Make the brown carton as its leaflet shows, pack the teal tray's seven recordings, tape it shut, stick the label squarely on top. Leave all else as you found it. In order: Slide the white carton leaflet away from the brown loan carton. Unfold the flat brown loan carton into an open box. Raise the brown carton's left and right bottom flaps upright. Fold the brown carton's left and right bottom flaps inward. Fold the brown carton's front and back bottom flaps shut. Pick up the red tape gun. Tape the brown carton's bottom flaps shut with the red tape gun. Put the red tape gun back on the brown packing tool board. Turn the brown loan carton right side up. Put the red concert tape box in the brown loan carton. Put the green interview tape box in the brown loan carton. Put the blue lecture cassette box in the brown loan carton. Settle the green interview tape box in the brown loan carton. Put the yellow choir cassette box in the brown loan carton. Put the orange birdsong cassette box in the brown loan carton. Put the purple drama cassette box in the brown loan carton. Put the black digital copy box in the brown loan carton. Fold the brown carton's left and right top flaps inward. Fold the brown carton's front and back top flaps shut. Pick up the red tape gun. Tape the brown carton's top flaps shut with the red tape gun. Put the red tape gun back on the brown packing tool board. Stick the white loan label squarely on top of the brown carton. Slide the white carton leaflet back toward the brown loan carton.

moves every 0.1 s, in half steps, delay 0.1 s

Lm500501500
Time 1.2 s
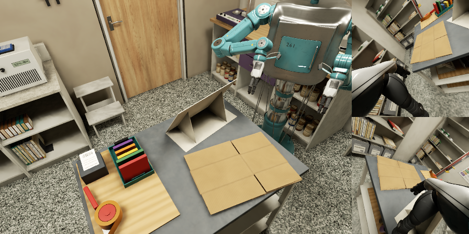C544 R598690499500600500449500414096t515488623i521606624m504606625e559664568 L673697461500600499552500585096t515512623i521394624m504394625e729699509

R495484489t500506501i500494501m500494500 L492478488t500494501i500506501m500506500e492490461
R484462474t500511501i500489501m500488500 L479442467t500489501i500511501m500512500e472474408
R478450463t500511501i500488501m500488500 L472424454t500489501i500512501m500512500e498444354
R479454465t500512500i500489500m500488500 L475430458t500487500i500512500m500512500e532420344
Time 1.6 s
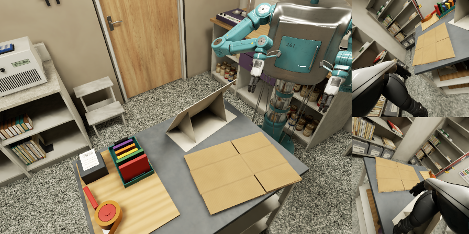C544 R596685496500600500449500414086t515496624i521596626m504598625e558662566 L670689457500600499552501585085t515504624i521404626m504403625e726697501

R483460472t500512500i500489500m500488500 L483440463500500500500t500488500i500511500m500512500e540412369
R483458472t500512500i500489500m500488500 L481436466t500488500i500511500m500512500e520412394
R479450467t500512500i500489500m500488500 L475424458t500488500i500511500m500512500e500406404
R475442459t500511500i500489500m500488500e496460468 L467414454502502501500t500489500i500511500m500512500e485400415
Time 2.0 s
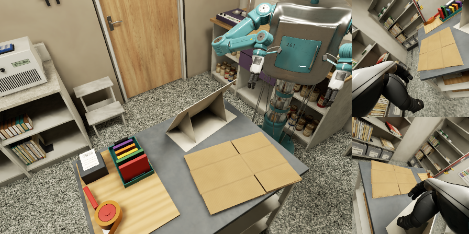C544 R592676489500600500449500414057t515510624i521582626m504583625e558657560 L666676449501600499552501585056t515489624i521418626m504418625e731679473

R473440458499500498500t500510500i500495500m500495500e489444472 L464408457502506501500t500490500i500505500m500505500e476400428
R467440468500502494500t500502500i500494500m500495500e485448486 L461404476504512499500t500498500i500506500m500505500e469402440
R454444485499504484500t500503500m500497500 L459404502506522498500t500498500e465404452
R444454507500508473500m500498500 L456406526512530498500t500498500m500502500e463404461
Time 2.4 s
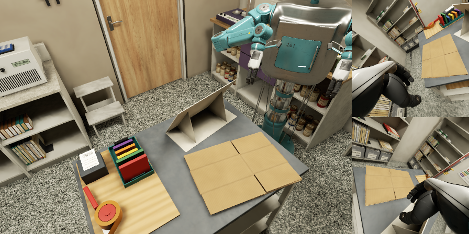C544 R586664482503600501448502415039t515520625i521573626m504574625e556647555 L658657442502600501557498582038t515480625i521427626m504427625e726659457

R438472531502510464500t501510498i500493498m500496499 L460410541520532498500t500490498i500507498m500504499e466406471
R439486548502510458500t500501500i500499500m500499500 L473422548533526498500t500499500i500501500m500501500e471416480
R440492556501512456500t500499500i500501500 L490442549550514499500t500501500i500498500e492436488
R440494558501512456500 L505478538562498504500e525464492
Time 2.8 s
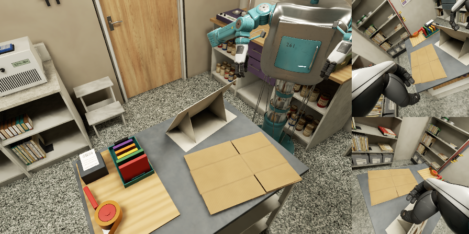C544 R574658489530595500445517418030t516524624i521569625m504571625e551645565 L651639451505598519571483568029t515475624i521431625m504430625e719639451

R440494558502512458500 L515516516564480512500m500499500e565496499
R442496555502512458500i500501500 L517548495560464517500e590522506
R442494555501512456500 L518566476554454521500e597544517
R440496558503512455500 L515572460549450525500
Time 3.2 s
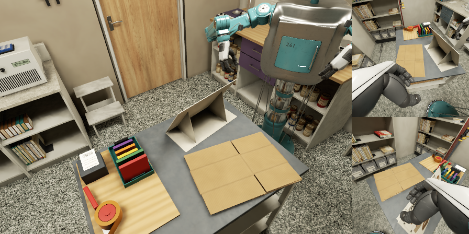C544 R563656500558582497446535423034t515522624i521571625m504571625e548646582 L653643455490581558563460567034t515478624i521429625m504429625e729637450

R440494558503510455500 L513572448544446528500
R453496546502508464500 L513560452532454524500
R476498524 L508532472516474512500
R492500509501502496500
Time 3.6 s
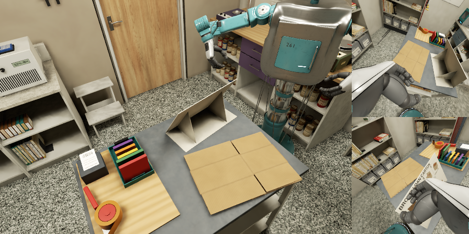C544 R553654511578562493453550427034t515522624i521571625m504571625e548646593 L655655446457558569547450572034t515478624i521429625m504429625e746649456

hold
hold
hold
B499496503
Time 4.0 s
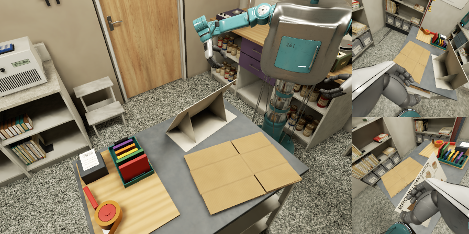C544 R553654511578562492453550427034t515522624i521571625m504571625e548645594 L655655446455558568546449573034t515478624i521429625m504429625e747649457

B496487509
B493476516
B490467522
B488458527
